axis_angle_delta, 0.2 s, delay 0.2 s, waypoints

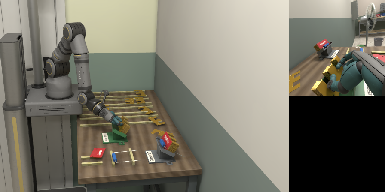R 356 -328 924, 83 0 -56, 1 -100 1, 10, tips 15 23 91, 15 54 92, 6 38 52. Base. Camera 157 -1789 1626, 19 92 -36, 98 -19 3

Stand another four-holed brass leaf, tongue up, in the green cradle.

position: 0.0 0.0 -0.2; rotation: 0.25 0.70 -0.67 0.1; gripper: 1.2; thumb: 0.0 -0.2 0.0; index: 0.0 0.1 0.0; middle: 0.0 0.0 0.0
base: 0.0 0.0 0.0
